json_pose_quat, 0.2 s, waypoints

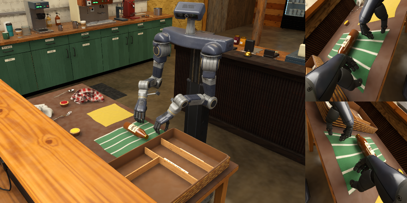R 390 -77 23, 0 0 -100, 82 58 0, 31, tips 15 24 125, 21 69 125, 4 70 125, -12 71 121, -27 73 109. L 391 103 22, 0 0 -100, -83 56 0, 31, tips 15 -24 124, 21 -70 126, 4 -70 125, -12 -70 122, -28 -73 109. Base. Camera 1471 1139 964, -62 -65 -44, -72 69 0
{"right": {"position": [0.390, -0.077, 0.023], "rotation": [0.001, 0.459, 0.888, 0.002], "gripper": 0.031, "thumb": [0.015, 0.024, 0.125], "index": [0.021, 0.069, 0.125], "middle": [0.004, 0.070, 0.125], "ring": [-0.012, 0.071, 0.121], "little": [-0.027, 0.073, 0.109]}, "left": {"position": [0.391, 0.103, 0.022], "rotation": [0.000, -0.468, 0.884, 0.002], "gripper": 0.031, "thumb": [0.015, -0.024, 0.124], "index": [0.021, -0.070, 0.126], "middle": [0.004, -0.070, 0.125], "ring": [-0.012, -0.070, 0.122], "little": [-0.028, -0.073, 0.109]}, "base": [0.000, 0.000, 0.000]}

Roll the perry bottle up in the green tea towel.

{"right": {"position": [0.390, -0.077, 0.017], "rotation": [0.001, 0.460, 0.888, 0.001], "index": [0.021, 0.070, 0.125], "middle": [0.004, 0.069, 0.125]}, "left": {"position": [0.390, 0.103, 0.017], "index": [0.021, -0.071, 0.125], "little": [-0.027, -0.073, 0.109]}}
